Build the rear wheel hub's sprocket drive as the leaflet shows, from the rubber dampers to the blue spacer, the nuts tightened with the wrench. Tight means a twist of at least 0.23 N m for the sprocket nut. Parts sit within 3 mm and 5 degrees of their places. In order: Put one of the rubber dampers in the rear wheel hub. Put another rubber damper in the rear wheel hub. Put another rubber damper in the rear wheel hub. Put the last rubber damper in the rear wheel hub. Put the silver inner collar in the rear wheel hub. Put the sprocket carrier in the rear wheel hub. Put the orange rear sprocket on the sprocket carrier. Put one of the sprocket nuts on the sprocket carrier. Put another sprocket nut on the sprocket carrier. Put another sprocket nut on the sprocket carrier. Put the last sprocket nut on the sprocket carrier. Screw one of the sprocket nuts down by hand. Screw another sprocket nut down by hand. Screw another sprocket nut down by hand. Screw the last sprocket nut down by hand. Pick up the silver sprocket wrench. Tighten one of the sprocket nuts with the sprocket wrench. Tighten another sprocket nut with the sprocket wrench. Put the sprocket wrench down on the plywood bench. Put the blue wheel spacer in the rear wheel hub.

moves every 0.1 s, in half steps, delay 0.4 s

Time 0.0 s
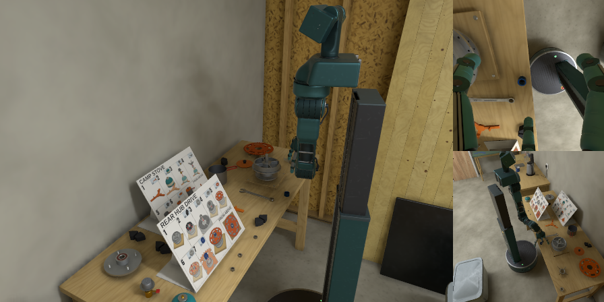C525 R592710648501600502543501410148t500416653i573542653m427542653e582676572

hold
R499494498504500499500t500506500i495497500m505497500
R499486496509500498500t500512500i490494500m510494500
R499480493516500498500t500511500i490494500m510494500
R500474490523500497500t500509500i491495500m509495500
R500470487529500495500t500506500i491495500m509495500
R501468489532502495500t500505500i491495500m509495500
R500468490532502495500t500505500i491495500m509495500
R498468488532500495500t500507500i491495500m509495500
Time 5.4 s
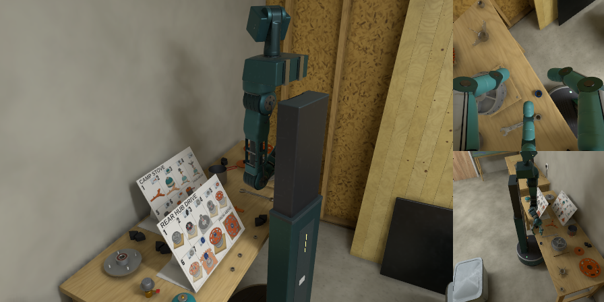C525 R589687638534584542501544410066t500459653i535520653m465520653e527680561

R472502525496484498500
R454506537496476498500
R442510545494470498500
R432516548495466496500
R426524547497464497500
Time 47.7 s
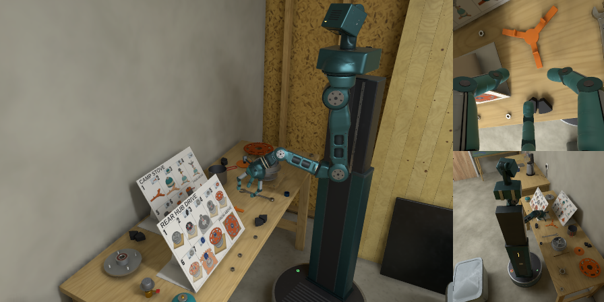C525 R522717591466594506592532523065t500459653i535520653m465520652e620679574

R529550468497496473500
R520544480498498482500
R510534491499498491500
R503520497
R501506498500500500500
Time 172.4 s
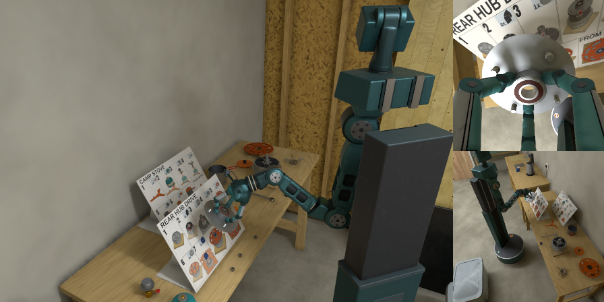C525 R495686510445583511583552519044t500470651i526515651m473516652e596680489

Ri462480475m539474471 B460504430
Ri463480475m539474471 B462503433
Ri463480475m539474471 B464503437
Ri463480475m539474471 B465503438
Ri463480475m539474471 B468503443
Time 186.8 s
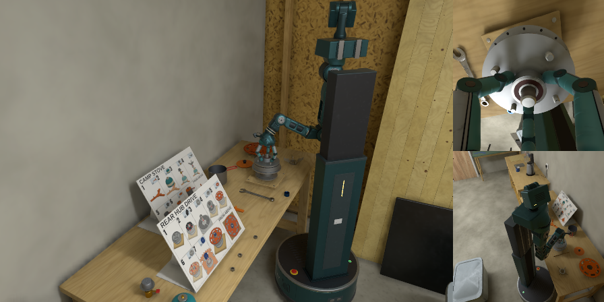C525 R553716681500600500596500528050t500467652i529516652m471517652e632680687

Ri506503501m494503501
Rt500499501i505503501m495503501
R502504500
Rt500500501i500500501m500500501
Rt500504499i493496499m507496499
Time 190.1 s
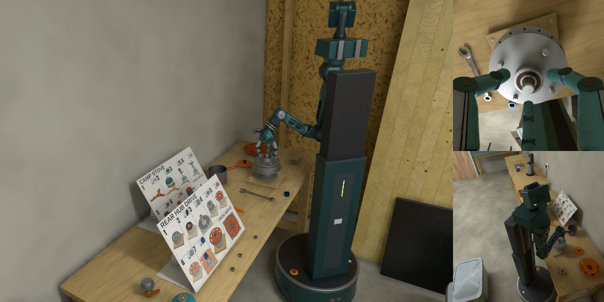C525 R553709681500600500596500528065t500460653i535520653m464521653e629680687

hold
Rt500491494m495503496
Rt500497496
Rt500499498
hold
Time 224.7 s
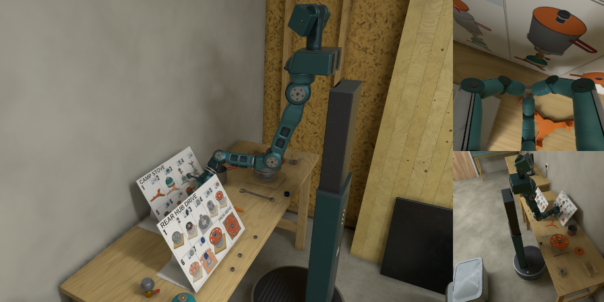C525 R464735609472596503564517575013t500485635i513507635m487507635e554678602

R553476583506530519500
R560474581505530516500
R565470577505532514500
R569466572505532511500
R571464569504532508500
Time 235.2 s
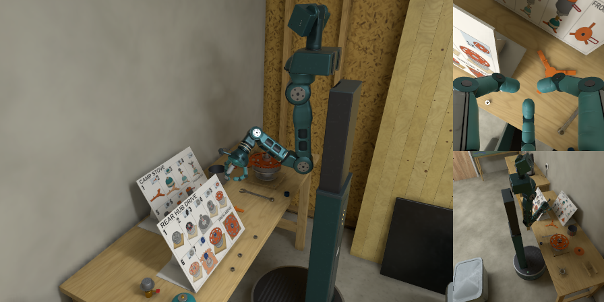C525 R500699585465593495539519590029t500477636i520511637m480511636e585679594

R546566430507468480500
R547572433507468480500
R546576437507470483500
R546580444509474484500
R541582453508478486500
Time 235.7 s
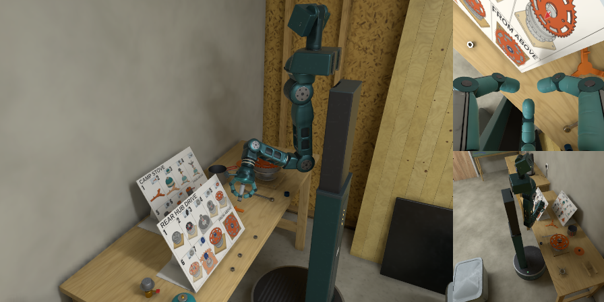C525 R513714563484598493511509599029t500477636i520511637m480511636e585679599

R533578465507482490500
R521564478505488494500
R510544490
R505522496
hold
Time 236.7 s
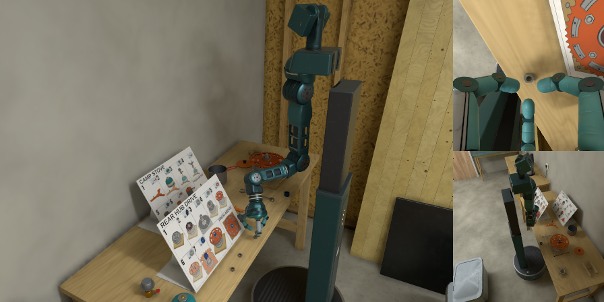C525 R526742548500600500486500599029t500477636i520511637m480511636e580680600

R500532500
R500536500
R500532500
R500524500
R498512499
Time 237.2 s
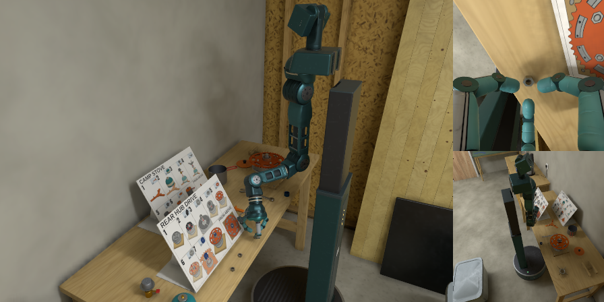C525 R526747548500600500486500599029t500477636i520511637m480511636e580680600

hold
R500502500
Rt500503500i498499500m502499500
Rt500505500i496498500m504498500
Rt500505500
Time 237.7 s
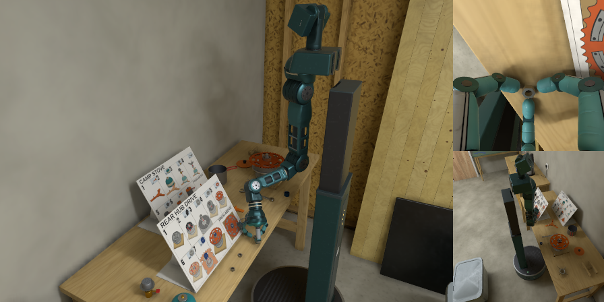C525 R526752548500600500486500599029t500477636i519511636m480511636e579680599

Rt500504500i496498500m504498500
Rt500503500i496498500m504498500
Rt500503500i496498500m504498500
Rt500503500i496498500m504498500
Rt500499500i499500500m501500500
Rt500501499i497498498m503499498
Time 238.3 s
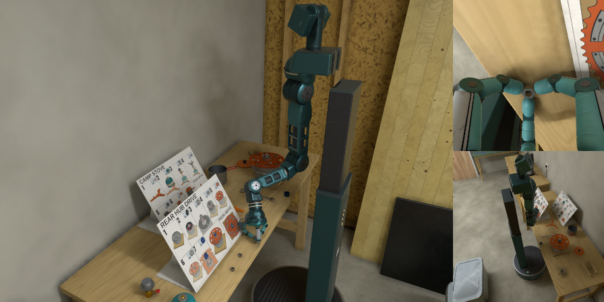C525 R526752548500600500486500599017t500484636i515509636m485509636e579680599

Rt500503497i495497496m505497496
Rt500504497i494496496m506496496
hold
hold
R500492500m505497497
R500484500
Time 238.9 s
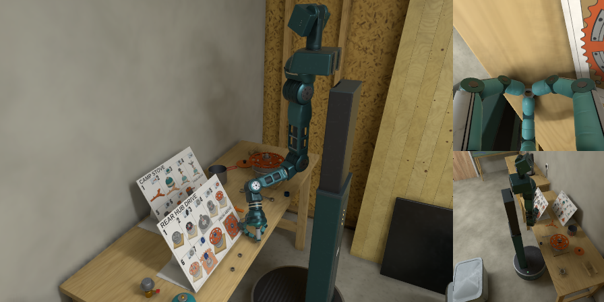C525 R526752548500600500486500599013t500485635i513507635m487507635e579680599

R500482500
R499478502
R494458505499502502500
R487438511496506502500
R475422524494512505500
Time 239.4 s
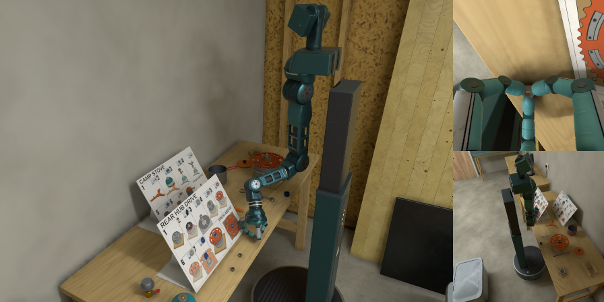C525 R526749548500600500486500599013t500485635i512507635m487507635e579680600

R464414536494518508500
R456414547492522511500
R453418555492524514500
R452422559493528517500
R451424564493528517500
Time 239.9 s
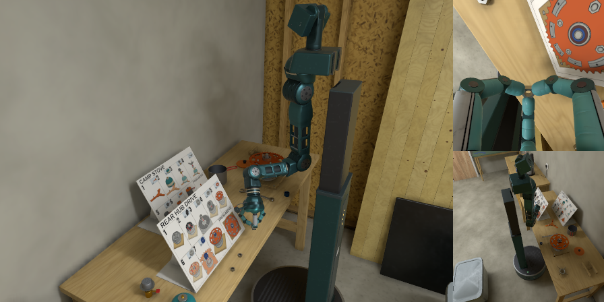C525 R521732553495600496495504600013t500485635i512507635m487507635e582680600

R452430569494528518500
R451434574496530519500
R454440577496532522500
R457446583498532523500
R461454588499532522500
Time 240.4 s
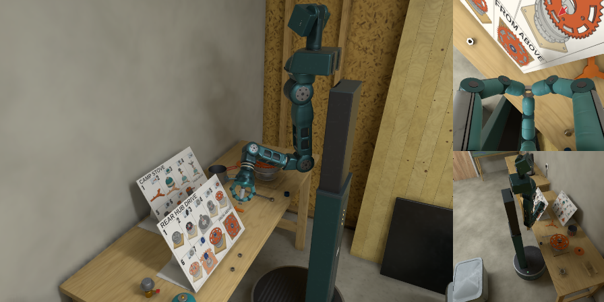C525 R507710569478597491518513597013t500485635i512507635m487507635e585679597

R463462592502532521500
R468472598503534520500
R476478601504534518500
R488486605505536514500
R501492607505536511500
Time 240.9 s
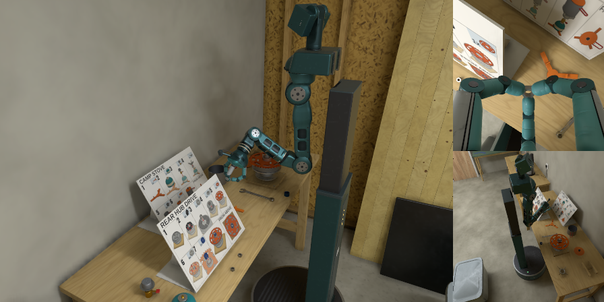C525 R496696593457590498543522588013t500485635i512507635m487507635e583680593

R517498606505538506500
R531502604503538502500
R544504596501538498500
R553506590499538494500
R560508581496538492500
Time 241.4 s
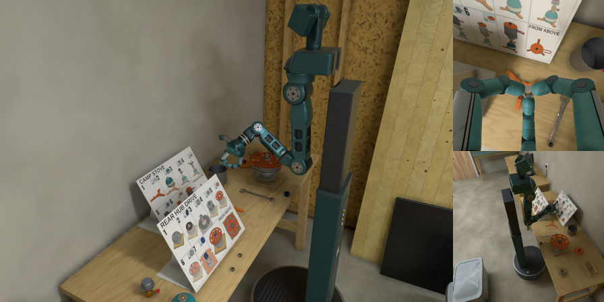C525 R494692622449585516567527570013t500485635i512507635m487507635e581680590

R566510573494538491500
R569510565493538490500t500503499i495496496m505496496
R571512559489536487500
R571512552488534486500
R570512546485534487500
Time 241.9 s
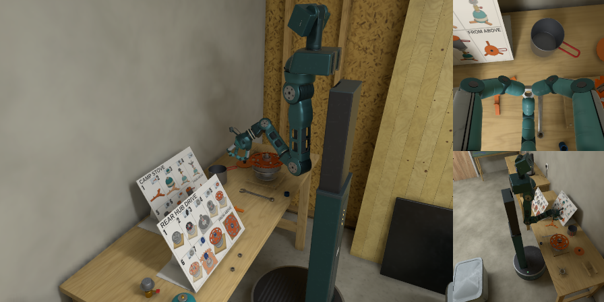C525 R509694646461587529587525542013t500485635i512507635m487507635e579680588

R571514539485534487500i495496496m505496496
R569514535482532487500i495496496m505496496
R569516531479532487500i495496496m505496496
R567516527479530487500i495496496m505496496
R566520521479530487500i495496496m505496496
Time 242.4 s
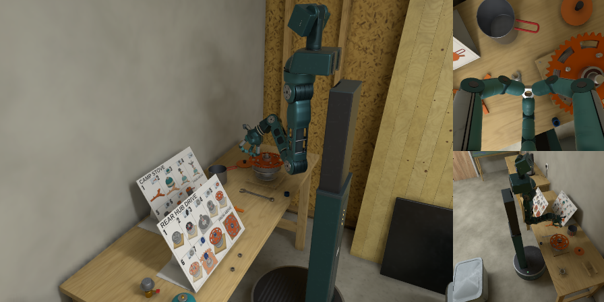C525 R529697660480594527598518509013t500485636i512507635m487507635e575680592

R566524518480530490500i495496496m505496496
R561530515479526492500i495496496m504496496
R553536512480524493500i495496496m504496496
R535540506486516495500i495496496m504496496
R518536503494508495500i496496497m505495497
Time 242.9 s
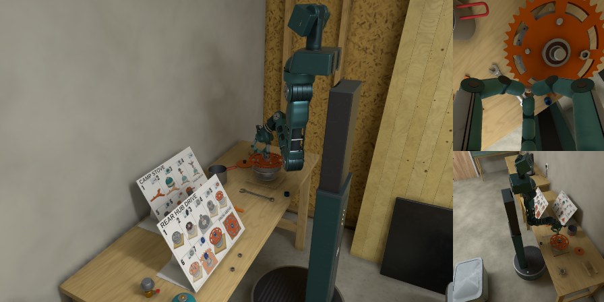C525 R548702666495599511597507477013t500485636i512507635m487507635e573680599

R507520500i496496497m505495497
Ri496496497m505495497
R500500500i496496496m504495496
Ri496496496m504495496
Ri495496496m504495496
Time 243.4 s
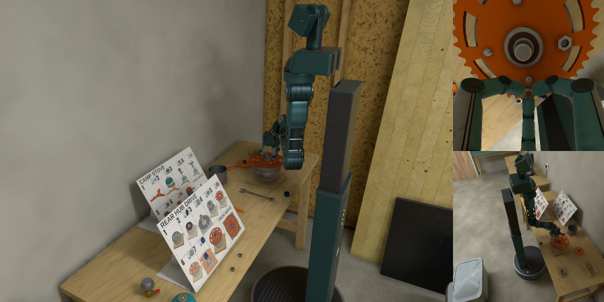C525 R557711667500600500594500465013t500485636i512507635m487507635e574680601

R500502500499502502500i495496497m504495497
R499504502i496496497m504495497
R499506502i496496497m504495497
R500508500t500503498i496496497m504495497
R500510500i496496497m504495497
R500510500i496496497m504495497
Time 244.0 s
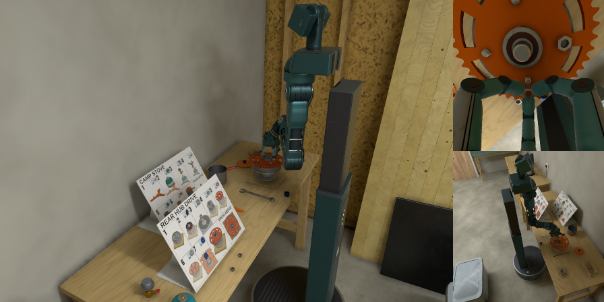C525 R557712667500600500593500464013t500485636i513507635m487507635e574680601

R500510500i496496497m504495497
R500510500i496496497m504495497
R500510500i496496497m504495497
R501510498i496496497m504495497
R501510498i496496497m504495497
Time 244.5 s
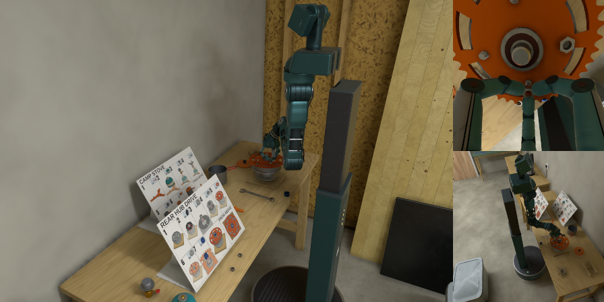C525 R557714668500600500593500464013t500485635i513507635m487507635e574680600

R500508500i496496497m504495497
R500508500i496496497m504495497
R500510500i496495497m504495497
Ri496495497m504495496
R500498500i496496498m504495497
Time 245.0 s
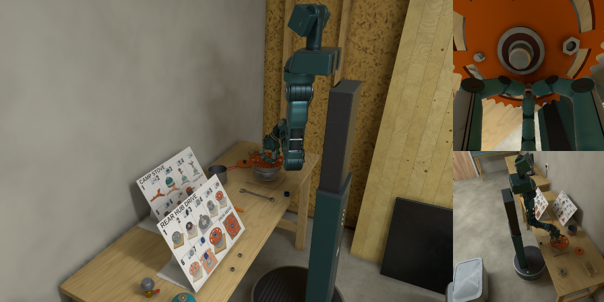C525 R557717667500600500593500464013t500485635i513507635m487507635e574680599

Ri496496497m504495497
R500500500i496495497m504495497
Ri496495497m504495497
Ri496495497m504495497
Ri496495497m504495497
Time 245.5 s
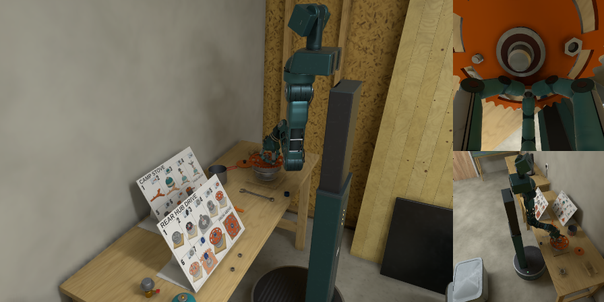C525 R557717667500600500593500464013t500485635i513507635m487507635e574680599

Rt500502499i497497498m502497498
Rt500501500i499499500m501499500
Rt500499500i501500500m499500500
Rt500498500i501501500m499501500
Rt500497500i502501500m498501500
Rt500497500i502501500m498501500
Ri503502500m498501500
Rt500498500m498501500
Rm498501500
Rt500499501i501501501m498501501
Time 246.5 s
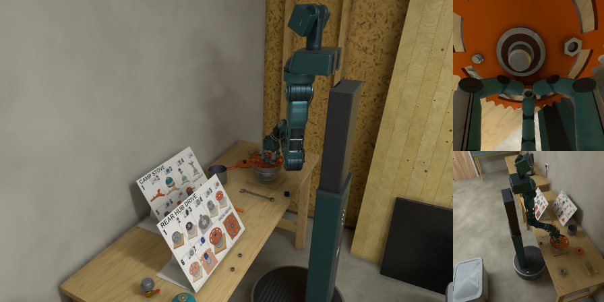C525 R557718667500600500593500464017t500482635i514508636m486508636e574680598

Rt500499501
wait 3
R500490500
R500482500
R500480500
R498476499t500498500i502501500m498501500
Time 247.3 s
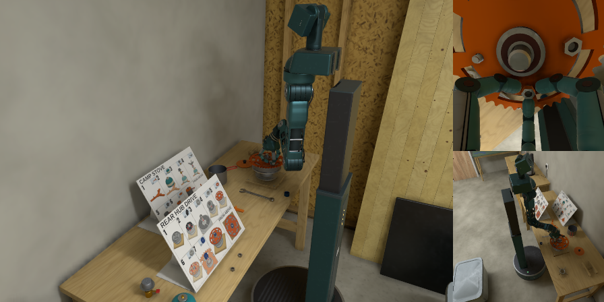C525 R557718667500600500593500464024t500479636i517510636m483510636e574680598

R486462499506496502500
R470448498512492504500i502501500m498501500
R444452492518488506500
R423464486525482510500
R411474480527478514500
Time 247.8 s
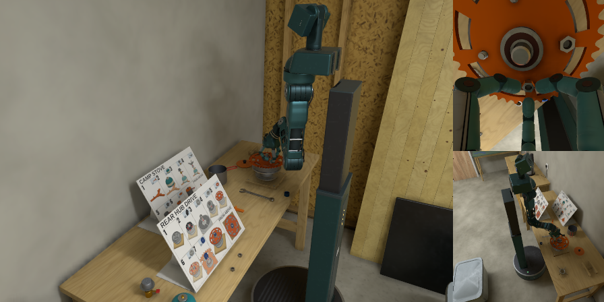C525 R557712667500600500593500464026t500478636i518511637m482511636e573680600

R408480477525476516500
R405484471523476519500
R405486463520476520500
R405484458517474520500
R406482452515472521500
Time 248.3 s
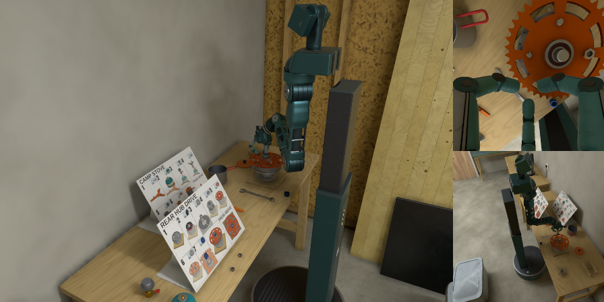C525 R538701665490597520597514481029t500478636i520511637m480511636e574680593

R410480447510472520500
R412478441507474517500
R415474436504474515500
R421472432502474514500
R427470427501472513500
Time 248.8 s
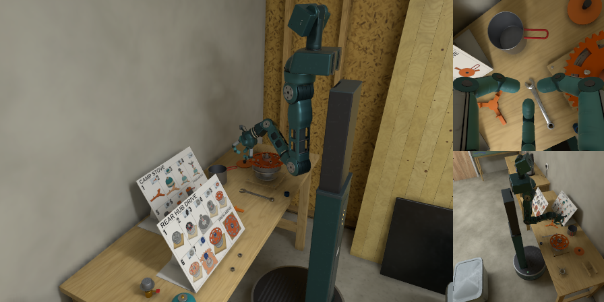C525 R511696654467589531594532508029t500478636i520511637m480511636e579680588

R432470421499474509500
R438468415497474508500
R443466412495474506500
R451466410495476504500
R459466406494476501500
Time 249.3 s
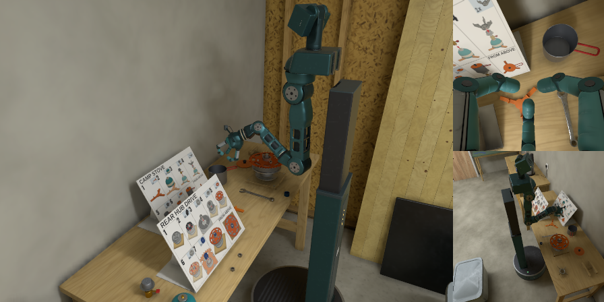C525 R489689635450583523585542532029t500478636i520511637m480511636e579680593

R466468404494476498500
R474472407494478498500
R485484442496486499500
R497494480
hold
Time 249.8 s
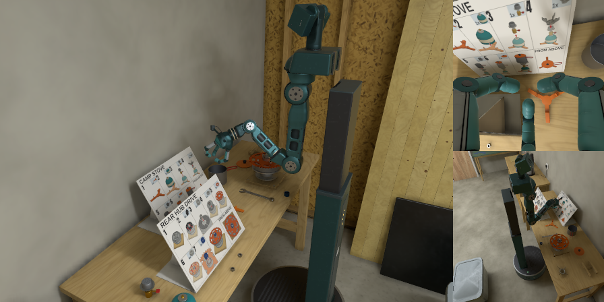C525 R475679609444583508575546548029t500478636i520511637m480511636e569680597

hold
hold
hold
R493492455498490496500
R489484410495480494500
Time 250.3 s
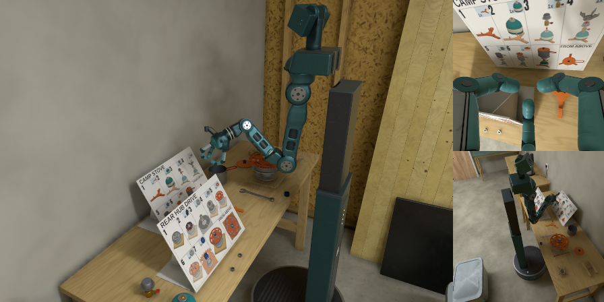C525 R473676598444583502571546553029t500478636i520511637m480511636e566680598

R492484393496476492500
R497490392497478490500
R504500392497478488500
R510510391498478486500
R515520395499480484500
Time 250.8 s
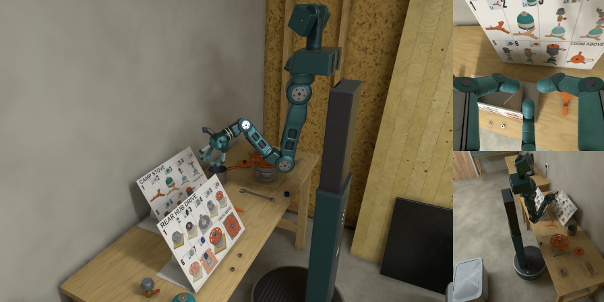C525 R471674586447585495567545559029t500478636i520511637m480511636e560679596

R519530400499482484500
R521540404502482484500
R524548406502482484500
R526556410503484485500
R528562417506486485500
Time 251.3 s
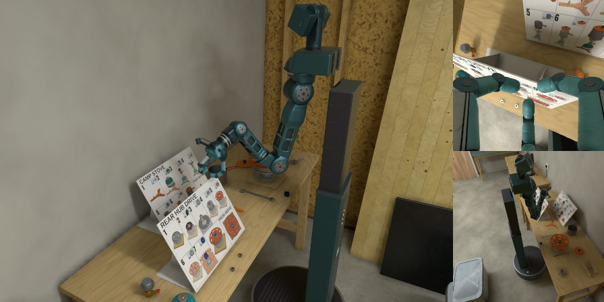C525 R474677556461591485560538571029t500478636i520511637m480511636e553677589

R530568421506486485500
R530572425506486485500
R532574429508488486500
R532576432508490486500
R534582436508490489500
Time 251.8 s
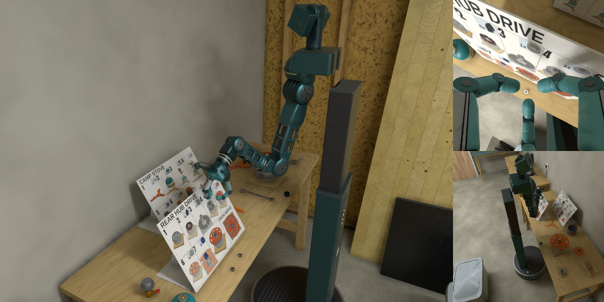C525 R482692531477596485553525581029t500478636i520511637m480511636e552676582

R535584439508490489500
R534586443508490489500
R530588448509492491500
R526588457508494493500
R522580466505494494500
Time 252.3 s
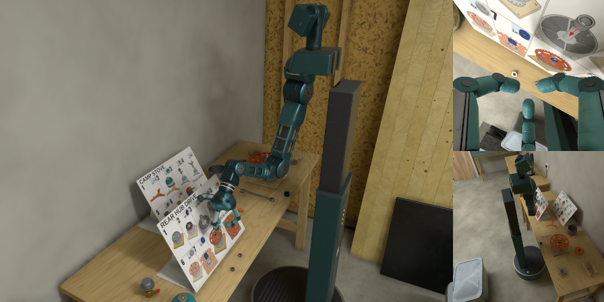C525 R491714512492599492546511588029t500478636i520511637m480511636e551674575

R514562481502496497500
R506544492
R502522497
hold
hold
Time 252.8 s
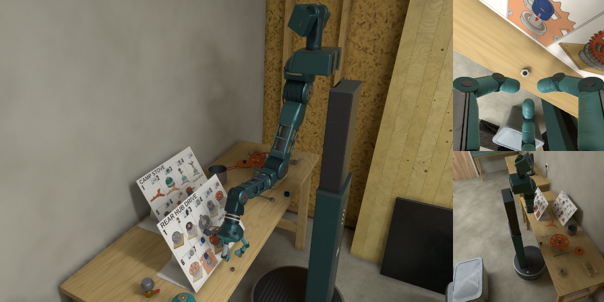C525 R499737500500600500541500591029t500478636i520511637m480511636e548671566

hold
R499514502
R499528502
R497534500
R498536499500500500500
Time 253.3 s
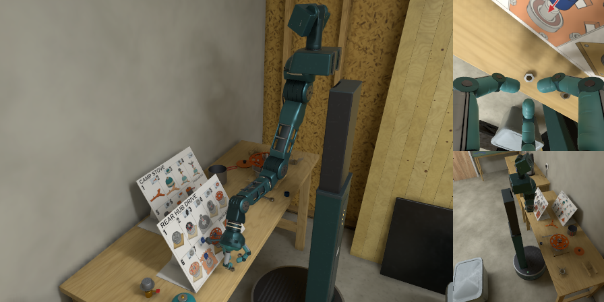C525 R499741500500600500540500591029t500478636i520511637m480511636e548671566

R500534500
R500526500
R500512500500500500500
hold
hold
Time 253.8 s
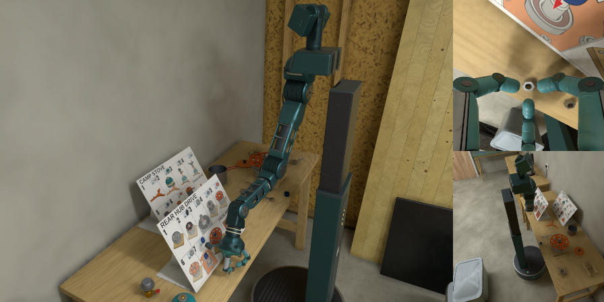C525 R499750500500600500541500591029t500478636i520511637m480511636e546669563

Rt500505500i496498500m504498500
hold
Rt500505500i496498500m504498500
R500502500t500504500i496498500m504498500
Ri496498500m504498500
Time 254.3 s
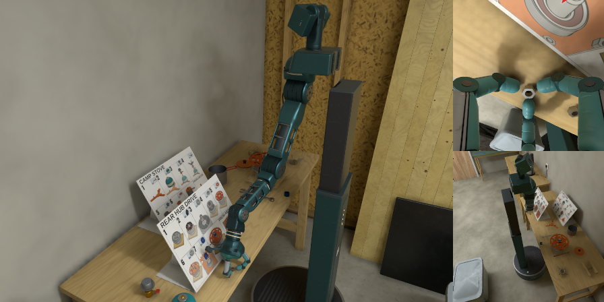C525 R499752500500600500541500591027t500479636i519511636m481511636e545668562

Rt500503500i496498500m504498500
Rt500499500i500500501m500500501
Rt500501499i498499498m502499498
Rt500503497i495497496m505497496
Rt500504497i494496495m506496495
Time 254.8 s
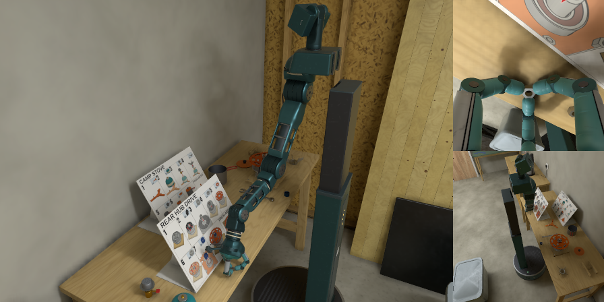C525 R499752500500600500541500591015t500485636i514508637m486508637e545668562

Ri494497497
Ri495497497m505497497
hold
hold
R500492500
R500484500
